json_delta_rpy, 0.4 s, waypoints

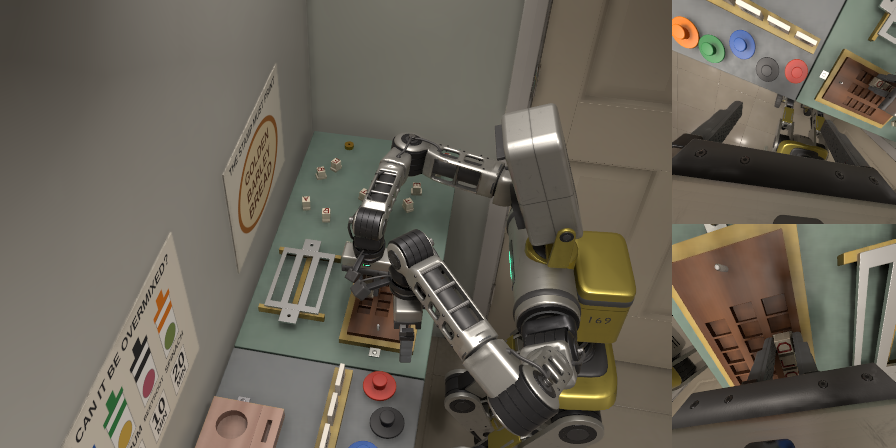R 408 -29 39, 0 0 -100, 99 -11 0, 26. L 325 229 243, 0 0 -100, 7 -100 0, 110. Base. Camera 345 1084 1382, 8 -70 -71, -99 -10 -2

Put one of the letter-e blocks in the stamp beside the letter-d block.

{"right": {"position": {"x": 0.0, "y": -1.1, "z": 20.9}, "rotation": {"roll": 0.0, "pitch": 0.0, "yaw": -0.5}}}
